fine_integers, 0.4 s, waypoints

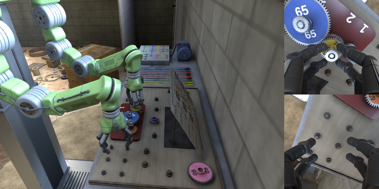R 471 -237 89, 0 0 -100, 87 50 0, 59, tips 18 -38 146, 18 38 147, -18 38 147, -18 -38 147. L 506 47 95, 0 0 -100, -54 84 0, 16, tips 18 16 146, 18 -16 146, -18 -16 147, -18 17 147. Base. Camera 653 -767 656, -11 84 -53, 99 11 -4
47120,-23650,8873,15743,27164,12,5907,1842,-3755,14647,1842,3752,14670,-1842,3782,14671,-1842,-3780,14676,50622,4729,9522,-8789,30149,73,1638,1837,1629,14647,1842,-1609,14620,-1842,-1591,14673,-1842,1654,14687,0,0,0

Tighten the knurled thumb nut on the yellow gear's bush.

47128,-23638,8879,15745,27167,16,5902,1844,-3774,14649,1842,3745,14650,-1842,3768,14656,-1842,-3847,14678,50646,4725,9564,-21835,22552,-41,536,1838,933,14648,1842,-1068,14623,-1842,-885,14681,-1842,831,14694,-14,-6,-1
